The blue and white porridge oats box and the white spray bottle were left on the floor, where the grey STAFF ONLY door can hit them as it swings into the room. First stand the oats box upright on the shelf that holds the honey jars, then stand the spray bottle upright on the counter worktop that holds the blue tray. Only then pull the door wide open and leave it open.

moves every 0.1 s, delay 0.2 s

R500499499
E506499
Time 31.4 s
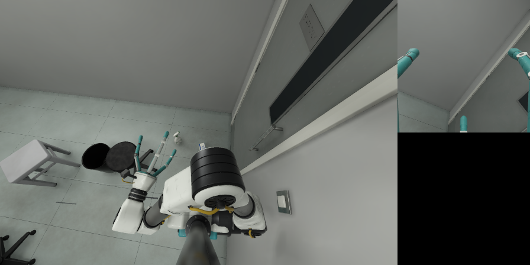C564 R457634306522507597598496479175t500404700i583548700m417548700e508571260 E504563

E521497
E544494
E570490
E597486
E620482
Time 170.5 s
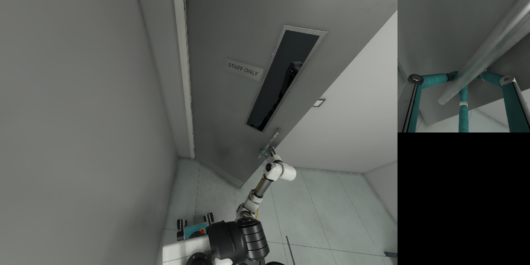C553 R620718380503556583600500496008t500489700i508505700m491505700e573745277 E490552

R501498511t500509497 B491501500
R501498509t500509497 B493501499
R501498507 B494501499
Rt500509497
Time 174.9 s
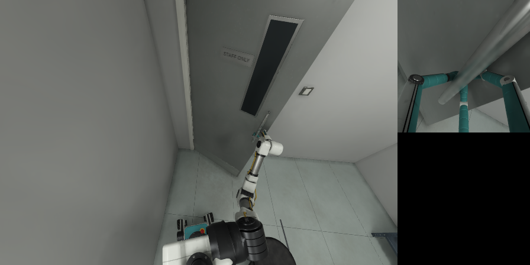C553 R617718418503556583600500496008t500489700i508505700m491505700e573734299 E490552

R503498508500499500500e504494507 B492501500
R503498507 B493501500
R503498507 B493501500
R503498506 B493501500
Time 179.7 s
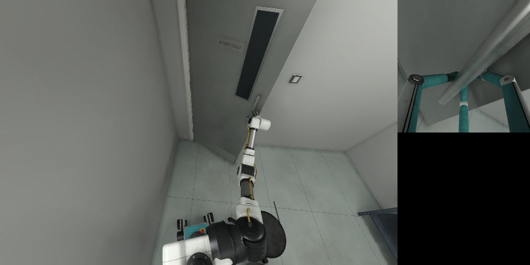C553 R614718467502556583600501497007t500490699i508505700m491505700e573703327 E490552

hold
R506498496
hold
hold
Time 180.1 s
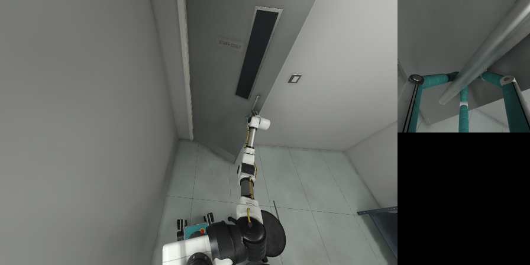C553 R614718468502556583600501497007t500490699i508505700m491505700e573702328 E490552

R499498497
R498498495
R496498493
R495498490501501499500t500511496m500499499
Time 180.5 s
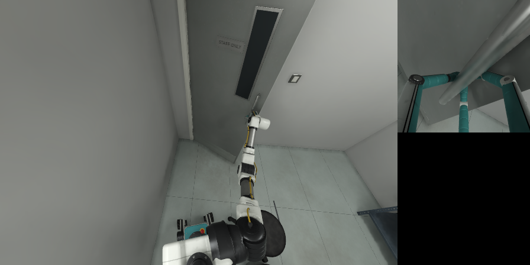C553 R613718468502556583600501497006t500492699i508505700m491505700e573702328 E490552

R493498487t500509497
R490498483
R488498480500501500500t500507497
R484498477t500506498m500497500
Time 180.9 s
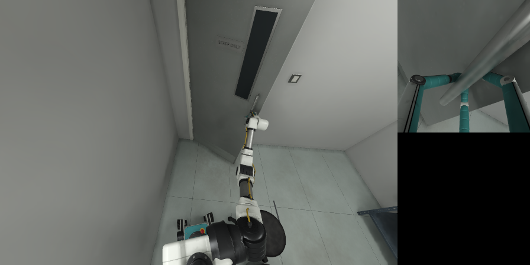C553 R610718466504556583600500496005t500494698i508505700m491507700e570706326 E490552

R480498475t500506498
R476498472500501500500t500505498
R473498469m500497499
R468498467500502500500t500504498m500497499
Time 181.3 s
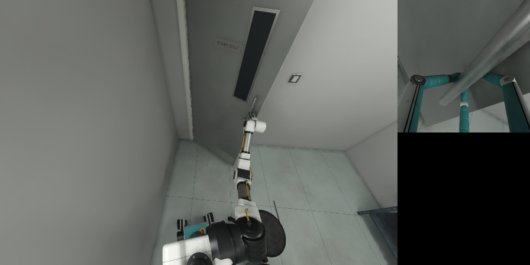C553 R604718459505556583600500495005t500493699i508505700m491506700e566714322 E490552

R464498465500502500500t500503499
R459498463500502500500m500497499
R454498462500502500500t500502499
R451498462500502500500t500502499m501497500e472526477
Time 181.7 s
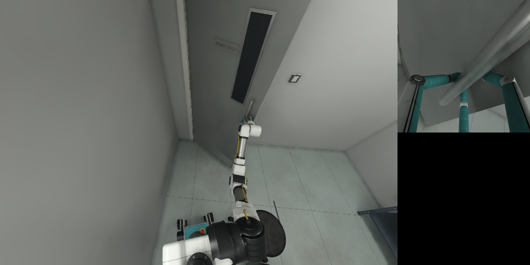C553 R595718451506556583600500493005t500493698i508505700m491506699e561721317 E490552

R449498463500502500500t500501500e471524477
R448498464500502500500m501496500e470521477
R448498465500503500500t500499500e468518478
R447498466t500498500e467516478
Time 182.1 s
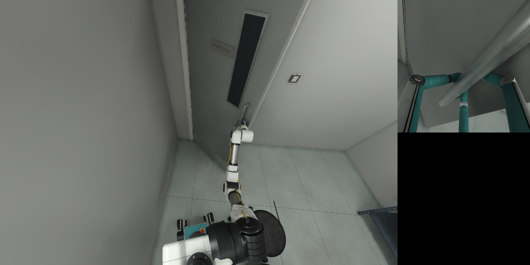C553 R579718438509556583599499490005t500494699i508505700m491505700e549732308 E490552

R446499468500503501500t500497501e466514479
R445499469t500497501m501497499
R445499471500503500500
R444499472m501498499
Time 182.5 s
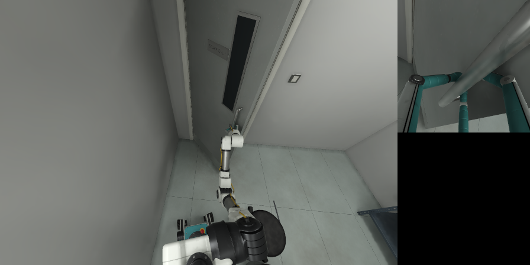C553 R563718428511556582599500487006t500491699i508505700m491504700e538737301 E490552

R443498473500503500500
R443498474e466504480
R442498476500503500500e468503481
R442498478m501498500e479503483
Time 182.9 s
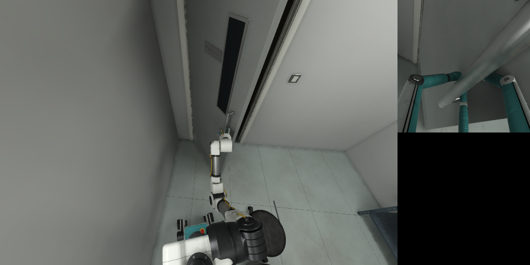C553 R546718419513556582599500484007t500490699i508505700m492504699e526739294 E490552

R442499479500503500500e486503486
R441498481m501499500e495503490
R441500482500503500500e497502494
R440499484m500499500e493500496
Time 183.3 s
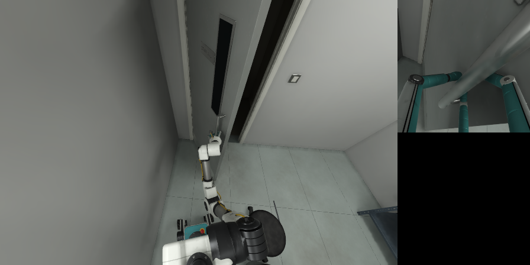C553 R531718414515556582598500482006t500490699i508505700m492504699e521740290 E490552

R440499485500502500500e496498501
R439499487500502500500e490496503
R439499488500503500500e492494507
R439499490m499498500e490491510
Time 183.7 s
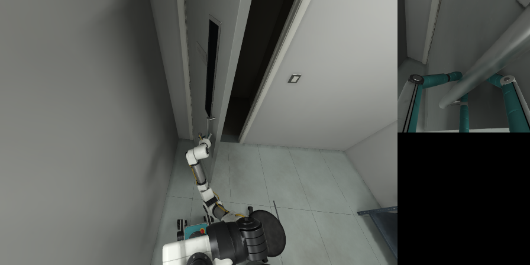C553 R511718408518556581598500479007t500490699i508505700m492505700e519740288 E490552

R439499492500502501500e486489511
R439499493500502501500e488487516
R438499495500502501500e483485515
R439499496500503500500e477482513
